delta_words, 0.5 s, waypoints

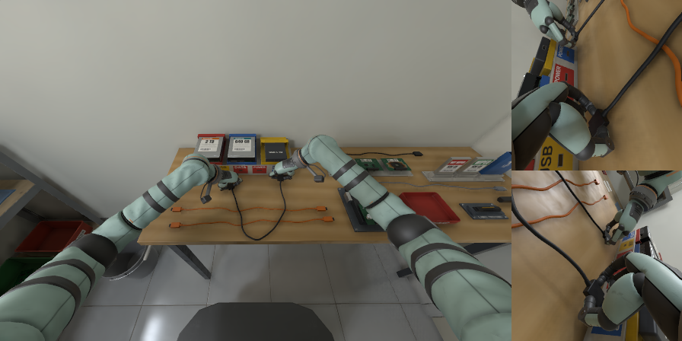R 92 501 411, -2 98 22, -100 -2 1, 11, tips 16 22 91, 15 54 92, 5 37 53. L -96 531 393, -10 97 22, -90 0 -43, 11, tips 14 -23 91, 14 -55 92, 5 -38 53. Base. Head 0 40. Camera 1350, 0 74 67, 100 0 0

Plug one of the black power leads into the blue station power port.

R right 1 up 1 tipaway 0 close 11t501510496i502489495m500500501 L left 1 down 1 ccw 1 open 3t500503500i500499500m500500500 B500501500
